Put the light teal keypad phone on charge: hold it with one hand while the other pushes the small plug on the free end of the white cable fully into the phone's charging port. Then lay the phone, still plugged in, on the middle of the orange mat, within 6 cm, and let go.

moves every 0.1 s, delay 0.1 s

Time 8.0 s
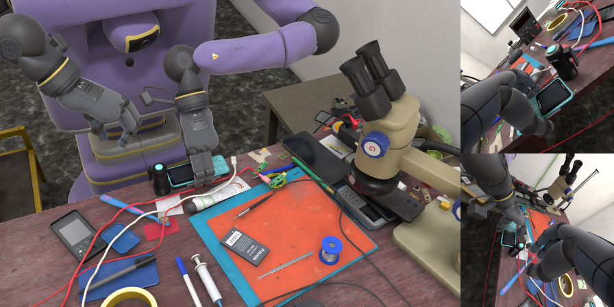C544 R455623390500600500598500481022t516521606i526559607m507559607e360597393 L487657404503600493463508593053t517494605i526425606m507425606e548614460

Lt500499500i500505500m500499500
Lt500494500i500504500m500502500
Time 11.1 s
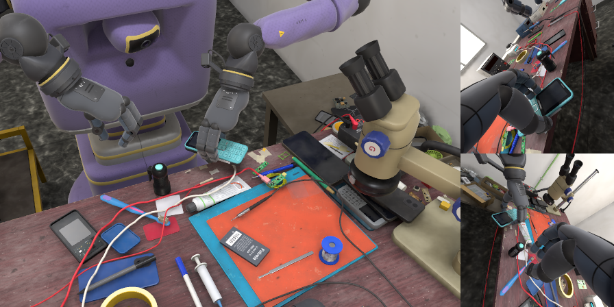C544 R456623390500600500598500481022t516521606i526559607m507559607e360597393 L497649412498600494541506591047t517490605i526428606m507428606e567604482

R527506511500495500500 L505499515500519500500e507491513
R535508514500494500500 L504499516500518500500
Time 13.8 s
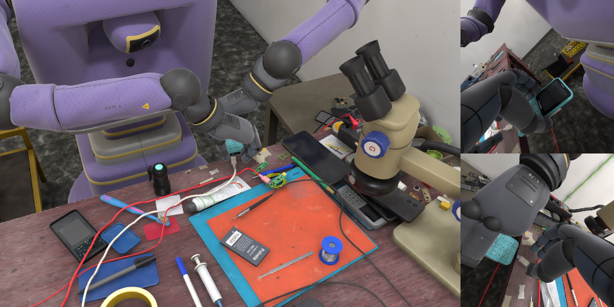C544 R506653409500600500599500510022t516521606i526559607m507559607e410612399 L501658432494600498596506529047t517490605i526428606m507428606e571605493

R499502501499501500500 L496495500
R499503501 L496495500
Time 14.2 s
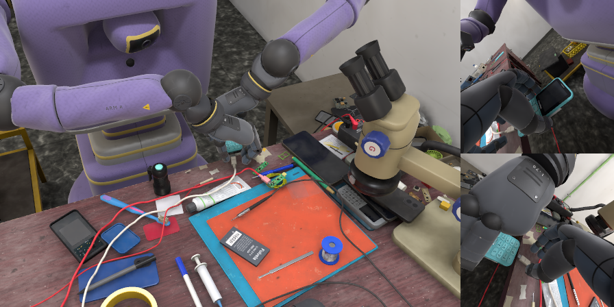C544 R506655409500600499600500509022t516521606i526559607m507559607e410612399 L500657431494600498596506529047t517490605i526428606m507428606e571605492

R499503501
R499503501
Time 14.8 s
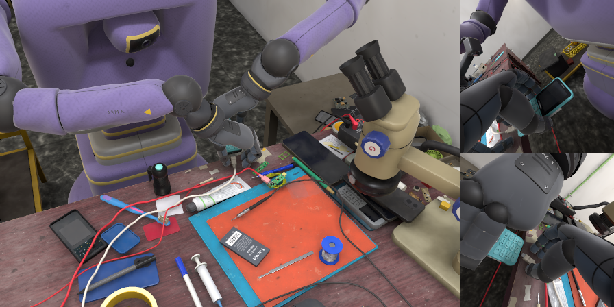C544 R507658409500600499600500509022t516521606i526559607m507559607e410613399 L500657431494600498596506529047t517490605i526428606m507428606e571605492

R499499501
hold
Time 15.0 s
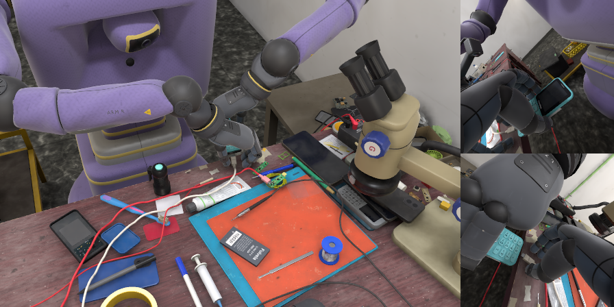C544 R507658409500600499600500509022t516521606i526559607m507559607e410613399 L500657431495600498596506529047t517490605i526428606m507428606e571605492

hold
Rt501501499
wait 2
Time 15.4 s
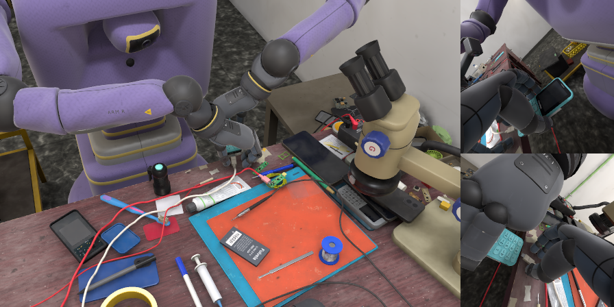C544 R507658409500600499600500509021t517522605i526559607m507559607e410613399 L500657431494600498596506529047t517490605i526428606m507428606e571605492

Rt500501500i500499500m500499500
R498498500t500504501i500495500m500495500
hold
Rt500504500i500495500m500495500
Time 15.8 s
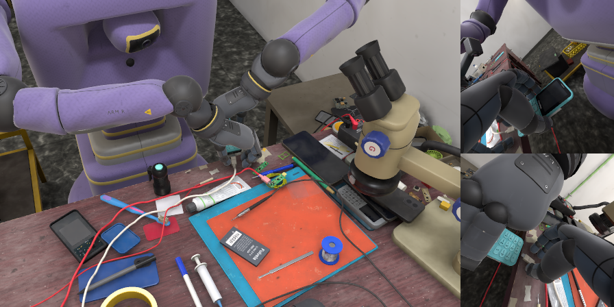C544 R507658409500600499600500509019t517523605i526557607m507557607e410613399 L500657431494600498596506529047t517490605i526428606m507428606e571605492

Rt500506500i500495500m500495500
Ri500495500m500495500
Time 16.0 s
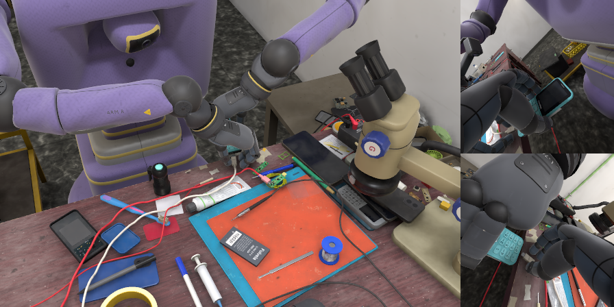C544 R506658409500600499600500509013t517525606i526554607m507554607e410613399 L500657431494600498596506529047t517490605i526428606m507428606e571605492

Rt499505500i500495500m500495500
Rt499500500i500499500m500494500
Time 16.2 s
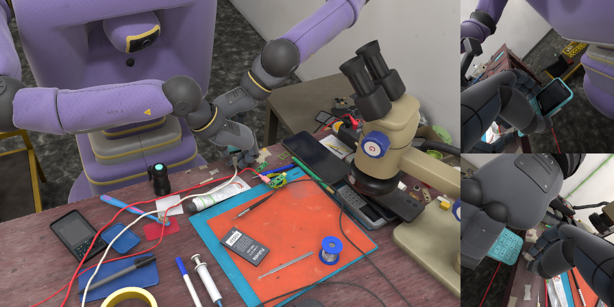C544 R507658409500600499600500509007t517528606i526551607m507551607e410613399 L500657431494600498596506529047t517490605i526428606m507428606e571605492

R499499501m500494500
Rt501506498i500498499m500498499
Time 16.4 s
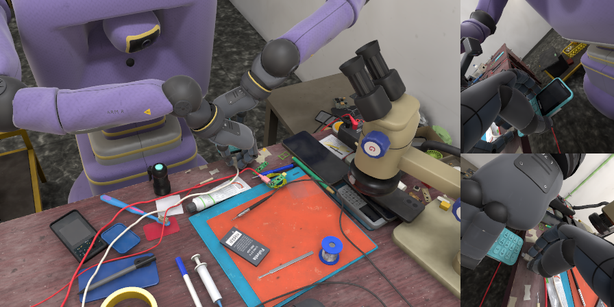C544 R507657409500600499600500509005t516529606i526549607m507549607e410613399 L500657431494600498596506529047t517490605i526428606m507428606e571605492

Rt501507498
Rt501508499i500498499
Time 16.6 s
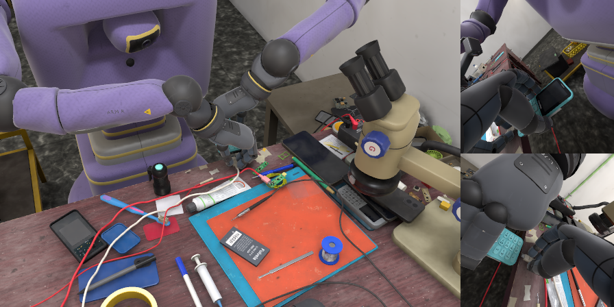C544 R507657409500600499600500509005t516528606i526548607m507548607e410613399 L500657431494600498596506529047t517490605i526428606m507428606e571605492

Rt501506499
R498499502i500497499m500498499
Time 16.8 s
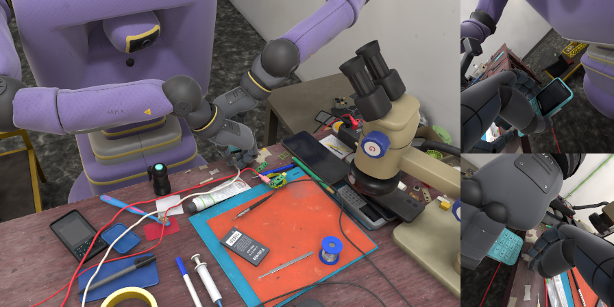C544 R507657409500600499600500509004t516530606i526549607m507549607e410613399 L500657431494600498596506529047t517490605i526428606m507428606e571605492

R498499503t501506498
R498499503
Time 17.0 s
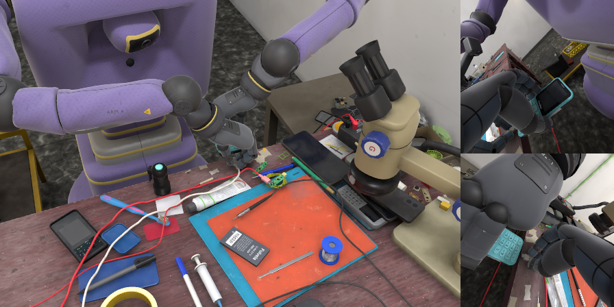C544 R506657409500600499600500509003t516530606i526549607m507549607e410613399 L500657431494600498596506529047t517490605i526428606m507428606e571605492

hold
hold
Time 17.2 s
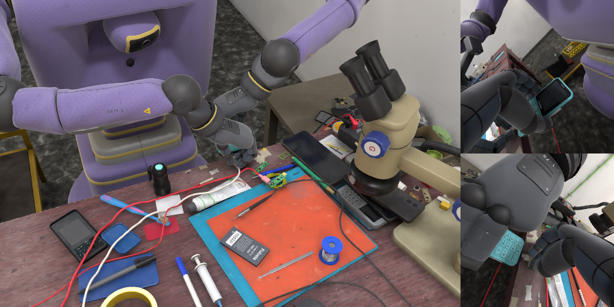C544 R506657410500600499600500509003t516531606i526549607m507549607e410613399 L500657431494600498596506529047t517490605i526428606m507428606e571605492

R499499501
L497498500500498500500
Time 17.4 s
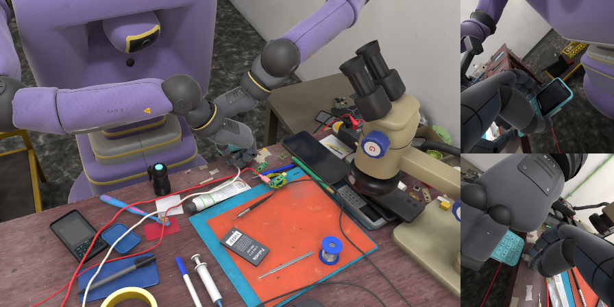C544 R506657410500600499600500509003t516531606i526549607m507549607e410613399 L500657431494600498596506529047t517490605i526428606m507428606e571605492

L496499500500497500500
R498499503 L497499500
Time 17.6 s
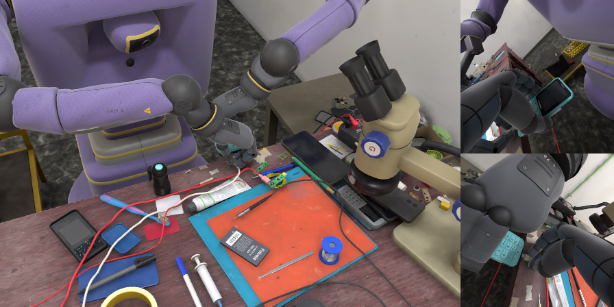C544 R506657410500600499600500509003t516531606i526549607m507549607e410613399 L500657431494600498595506531047t517490605i526428606m507428606e571605492

R498499504 L498498500500499500500
R498499504
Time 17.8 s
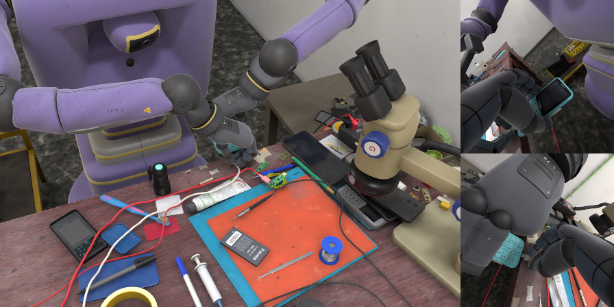C544 R506657410500600499600500509003t516531606i526549607m507549607e410613399 L500657431494600499595506531047t517490605i526428606m507428606e571605492

R498499504
R498499504
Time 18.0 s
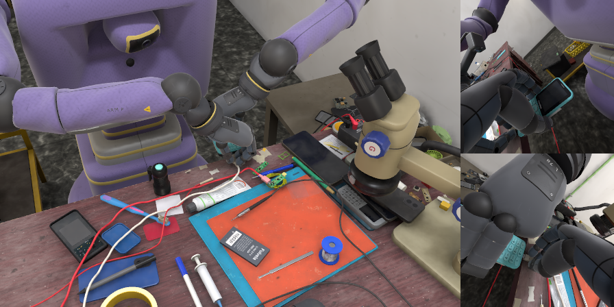C544 R506657411500600499600500509003t516531606i526549607m507549607e410613399 L500657431494600499595506532047t517490605i526428606m507428606e571605492

R497499504
R497499505
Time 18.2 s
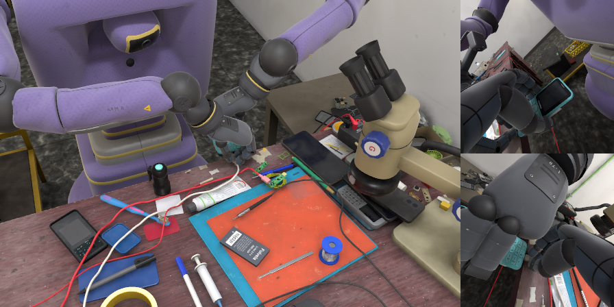C544 R506657412500600499600500509003t516531606i526549607m507549607e409613399 L499657431494600499595506532047t517490605i526428606m507428606e571605492

R498499505
hold
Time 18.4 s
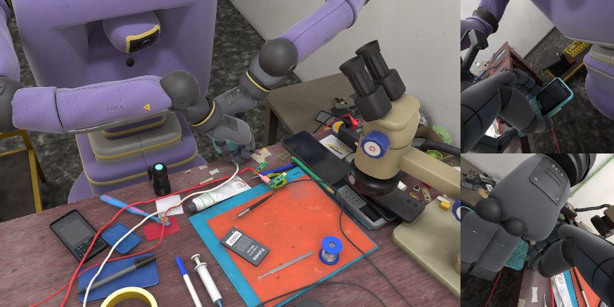C544 R505657412500600499600500509003t515531606i526549607m507549607e409613399 L499657431494600499595506532047t518490605i526428606m507428606e571605492

hold
hold
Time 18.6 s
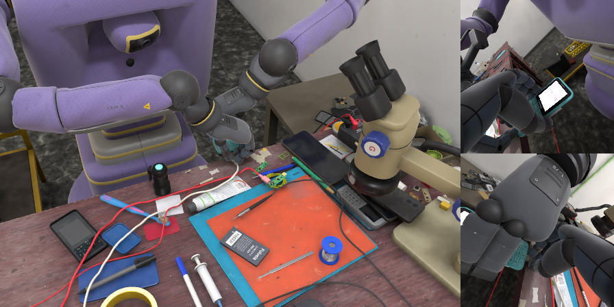C544 R505657413500600499600500509003t515531606i526549607m507549607e409613399 L499657431494600499595506532047t518490605i526428606m507428606e571605492

R499499500
R500499498
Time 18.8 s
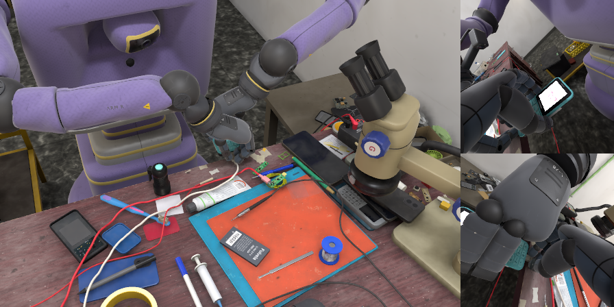C544 R505657413500600499600500509003t515531606i526549607m507549607e409613399 L499657431494600499595506532047t518490605i526428606m507428606e571605492

hold
hold
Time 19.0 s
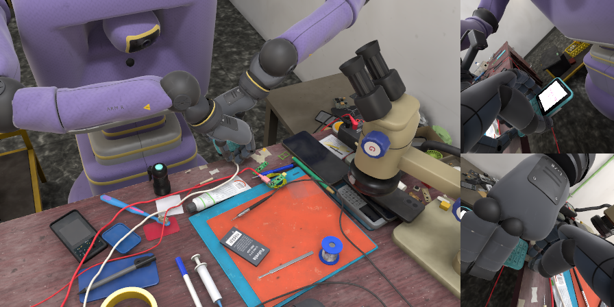C544 R506657412500600499600500509003t516531606i526549607m507549607e409613399 L500657431494600498595506532047t518490605i526428606m507428606e571605492

hold
Lt500481497m500508499
hold
Rt501504499
Rt501500500i500501500m500502500
Rt501495500i500506500m500507500
Rt501493500i500509500m500509500
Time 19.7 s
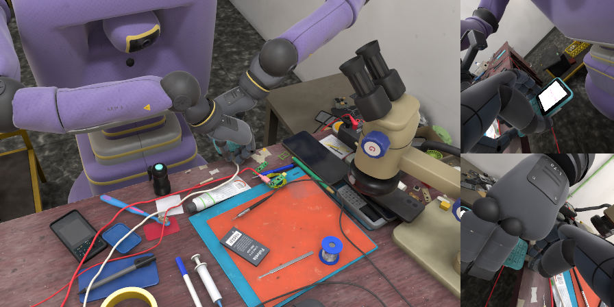C544 R506657412500600499600500509004t516530606i526549607m507549607e409614399 L500657431494600499595506532047t518490605i526428606m507428606e571605492

Rt501493500
hold
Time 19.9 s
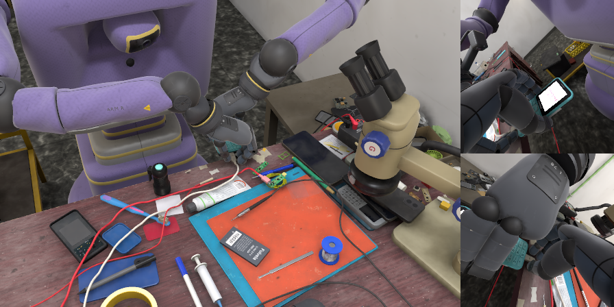C544 R506658412500600499600500509014t516526606i526555607m507555607e409614399 L500657431494600499595506532047t517490605i526428606m507428606e571605492

Rt500498500
hold
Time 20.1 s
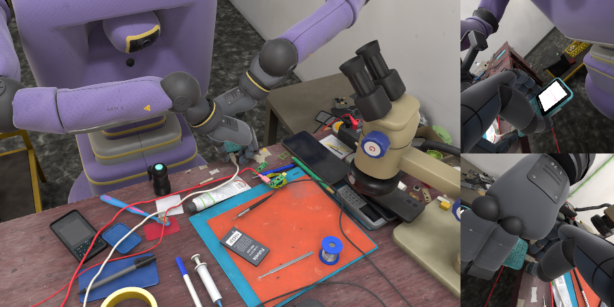C544 R506658412500600499600500509019t517523606i526558607m507558607e409614399 L500657431494600499595506532047t517490605i526428606m507428606e571605492

R499494500
R498484499
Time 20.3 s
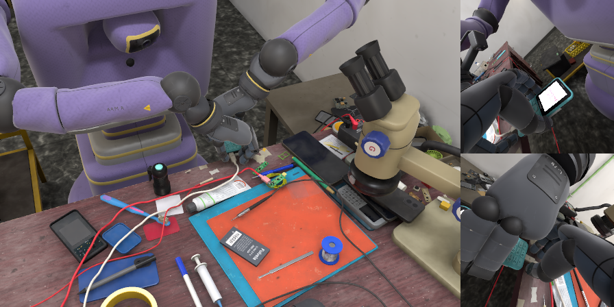C544 R506657412500600499600500509020t517523606i526558607m507558607e409614399 L499657431494600499595506532047t517490605i526428606m507428606e571605492

R496472498500501500500
R492463496
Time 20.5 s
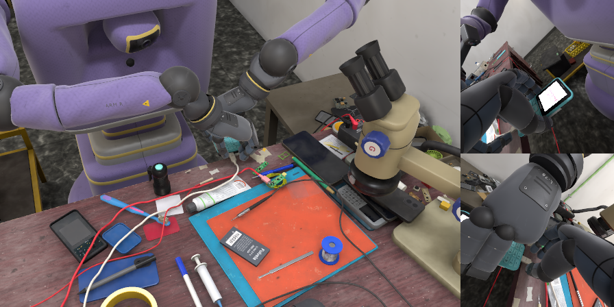C544 R505653412500600500600500509020t517523606i526558607m507558607e409612399 L500657431494600499595506532047t517490605i526428606m507428606e571605492

R484460493500502500500
R470465490500504500500e473482488
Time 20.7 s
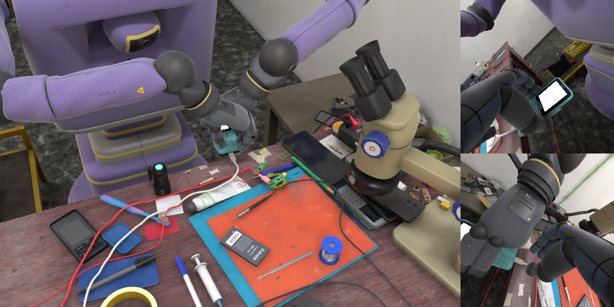C544 R503645410500600499600500508020t517523606i526558607m507558607e408608397 L500657431494600498595506532047t517490605i526428606m507428606e571605492

R459472487500505500500e462485487 L498496500
R454478485500506500500e456491489 L498490500
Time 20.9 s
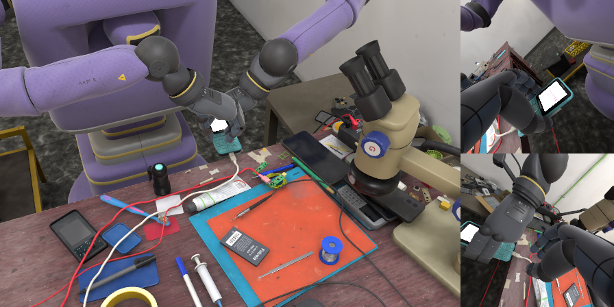C544 R496638408500600499600500504020t517523606i526558607m507558607e403604395 L500657431494600499595506532047t517490605i526428606m507428606e571605492

R452482485501506500500e454494492 L497482499
R451484485501506500500 L497475497
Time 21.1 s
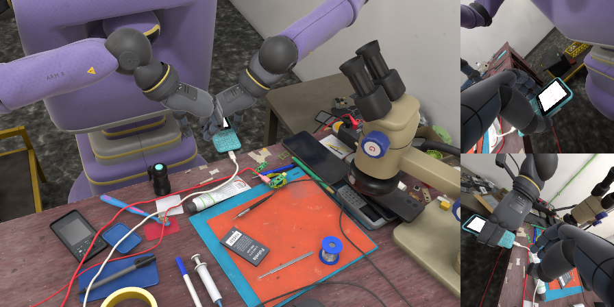C544 R486634404500600499600500500020t517523606i526558607m507558607e393602392 L499655431494600499595506532047t517490605i526428606m507428606e571604492

R451483484500506500500 L496469493499500499500
R452483485500506501500 L496467484498498498500
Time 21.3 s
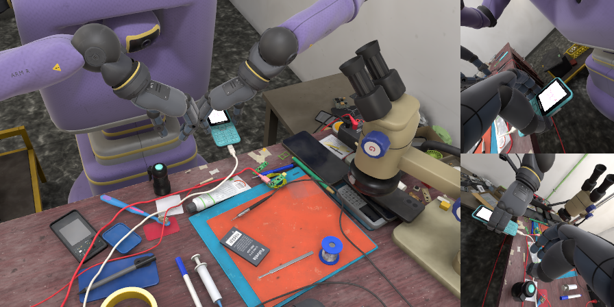C544 R476630401501600500600499495020t517523606i526558607m507558607e382601391 L499649430494600498595506532047t517490605i526428606m507428606e571602491

R452483485500507501500 L497469474496497498500
R453484485500507500500 L499478465495496498500e491490477
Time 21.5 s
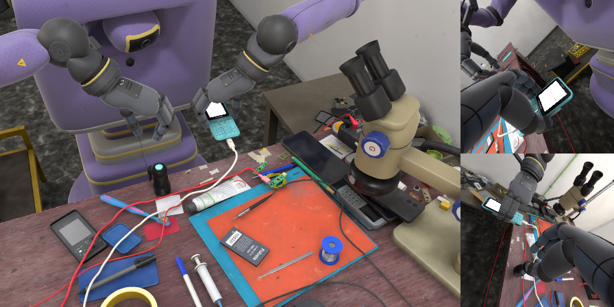C544 R465627397500600500600500490020t517523606i526558607m507558607e372599391 L498642425496600496594505534047t517490605i526428606m507428606e570599489

R453484485500506500500e456492510 L500485458494496497500e488492474
R455484485500505500500e460491512 L501490456493495497500e486495474
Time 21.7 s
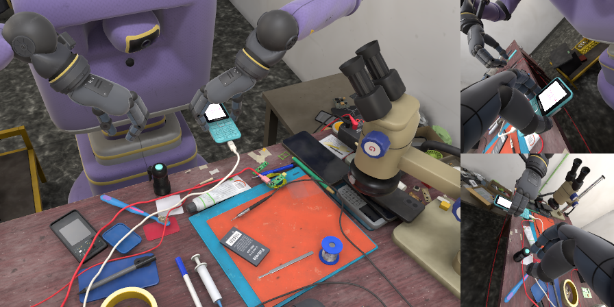C544 R455624393501600500599499485020t517523606i526558607m507558607e362598392 L498638417498600492593505536047t517490605i526428606m507428606e569597484

R459485487500505500500 L502491456492495497500e486496476
R467488490500505501500 L504493456493495496500e485498476
